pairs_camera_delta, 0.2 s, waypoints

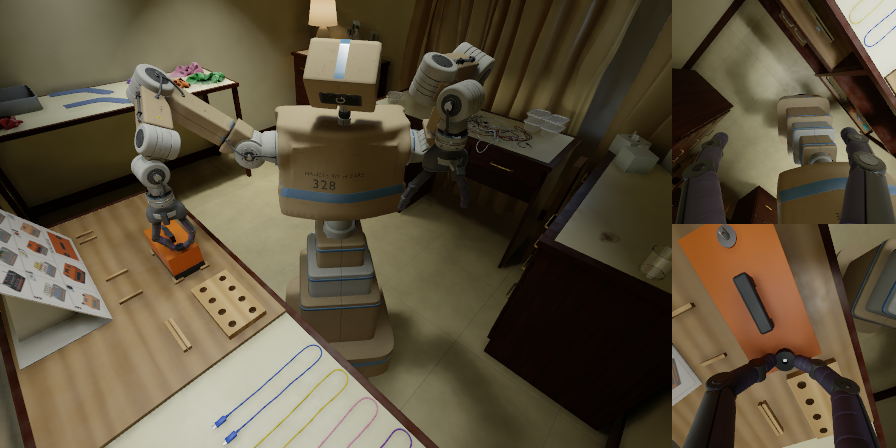R -438 58 916, -2 77 63, 95 -18 26, 17, tips 0 -16 145, 0 18 145. L 227 -47 761, -2 77 64, -100 4 -8, 126, tips 0 75 146, 0 -74 147. Base. Camera 1556, 2 -77 -64

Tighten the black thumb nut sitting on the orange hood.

R: position x=+1 y=+0 z=-1 rotation rx=-0.5 ry=+21.5 rz=+17.1 grip=-15 thumb thumb_x=+0 thumb_y=+25 thumb_z=-12 index index_x=+0 index_y=-35 index_z=-19 | L: position x=+0 y=+0 z=+0 rotation rx=-0.1 ry=+0.0 rz=+0.0 | base forward=+0 left=+0 turn_left=+0.0
